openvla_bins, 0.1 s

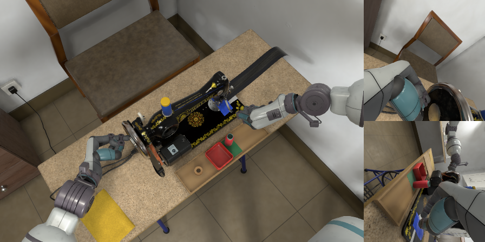R 222 -35 1070, -39 -22 89, -82 52 -23, 0, tips 21 46 153, 25 70 155, 9 55 92. L -185 56 984, 77 -34 53, 63 51 -58, 0, tips 30 -54 100, 28 -48 149, 8 -54 93. Base. Camera 1800, -3 -41 -91

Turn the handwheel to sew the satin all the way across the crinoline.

128 128 128 128 128 128 1 128 128 128 128 128 128 128 128 128 138 140 122 128 128 128 0 128 128 128 128 127 128 128 128 128 128 128 128
